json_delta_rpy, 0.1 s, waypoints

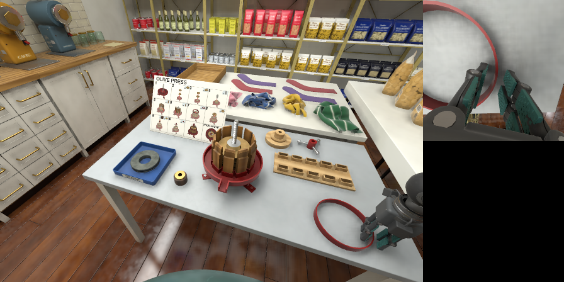R 445 -434 786, -1 0 -100, -43 -91 1, 30. Head 11 40. Camera 134 15 1353, 75 14 -64, 19 -98 0

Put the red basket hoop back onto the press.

{"arm": {"position": {"x": 0.4, "y": 0.6, "z": -2.3}, "rotation": {"roll": 0.0, "pitch": -0.1, "yaw": 0.0}}, "head": {"pan": 0.2, "tilt": -0.1}}
